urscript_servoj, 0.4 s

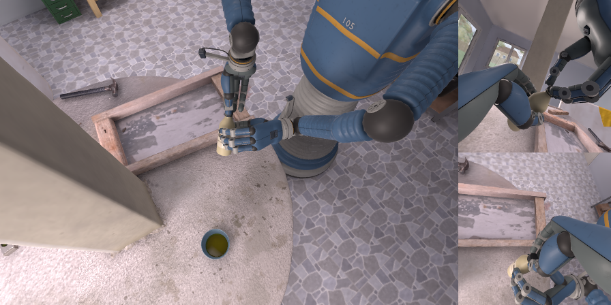R joints 108 15 64 91 106 76 18, 676 -27 315, 37 38 -85, -51 -69 -52, 22, tips 26 49 198, 36 98 200, 7 96 200, -22 91 194. L joints 87 15 31 104 -32 91 16, 709 18 236, 63 -70 -33, -73 -41 -54, 57, tips 28 -31 198, 37 -114 199, 7 -115 199, -22 -111 193. Torso joints 403. Camera 975 443 1100, -22 -35 -91, -83 55 -1
servoj([1.8883, 0.2549, 1.1257, 1.5829, 1.8571, 1.3291, 0.3179]) # right
rq_move(218) # right
set_thumb([0.026, 0.049, 0.198]) # right
set_index([0.036, 0.098, 0.200]) # right
set_middle([0.007, 0.096, 0.200]) # right
set_ring([-0.022, 0.091, 0.194]) # right
servoj([1.5160, 0.2657, 0.5436, 1.8133, -0.5632, 1.5961, 0.2865]) # left
rq_move(160) # left
set_thumb([0.028, -0.031, 0.198]) # left
set_index([0.037, -0.114, 0.199]) # left
set_middle([0.007, -0.115, 0.199]) # left
set_ring([-0.022, -0.111, 0.193]) # left
set_torso([0.403])

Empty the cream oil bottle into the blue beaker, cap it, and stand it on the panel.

servoj([1.7753, 0.3802, 1.2249, 1.4411, 2.1810, 1.2496, 0.6373]) # right
rq_move(243) # right
set_thumb([0.029, 0.077, 0.189]) # right
set_index([0.036, 0.078, 0.193]) # right
set_middle([0.008, 0.088, 0.196]) # right
servoj([1.5165, 0.2659, 0.5454, 1.8145, -0.5602, 1.5957, 0.2858]) # left
rq_move(184) # left
set_thumb([0.030, -0.062, 0.192]) # left
set_index([0.037, -0.096, 0.196]) # left
set_middle([0.007, -0.106, 0.197]) # left
set_ring([-0.022, -0.109, 0.193]) # left
